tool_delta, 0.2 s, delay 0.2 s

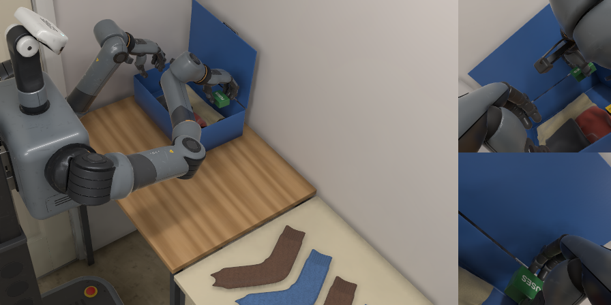R 58 1280 1554, 17 98 5, 80 -17 58, 36, tips 17 20 123, 26 73 124, 6 73 124, -15 72 121. L -161 1210 1578, 13 99 10, -77 17 -61, 34, tips 17 -21 123, 26 -72 125, 6 -72 124, -15 -72 121. Base. Camera 2242, 5 70 71, 100 -7 0

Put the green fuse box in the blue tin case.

R500497524500500500485t501513497i499493499m500497500r500499500 L500500500500500500501t500500500i500500500r500500500 B500500500
